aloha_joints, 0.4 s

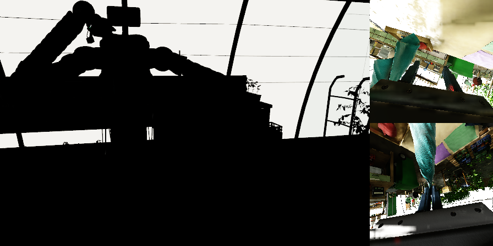R joints 67 32 -37 119 73 -85 15, 728 -31 1351, 43 64 -64, -83 56 0, 5. L joints 39 66 -69 145 0 -60 83, 582 183 1001, 83 -31 -46, 25 95 -19, 58. Torso joints 755. Base. Camera 1862 -8 1282, -95 22 -23, 22 98 1
[0.681, 1.143, -1.199, 2.526, 0.002, -1.042, 1.451, 0.53, 1.165, 0.562, -0.653, 2.079, 1.281, -1.489, 0.266, 0.05, 0.755, 0.000, 0.000, 0.000]

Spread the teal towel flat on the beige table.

[0.594, 1.006, -1.264, 2.502, -0.371, -1.094, 1.439, 0.53, 1.181, 0.559, -0.670, 2.091, 1.202, -1.511, 0.374, 0.06, 0.755, 0.000, 0.000, 0.000]
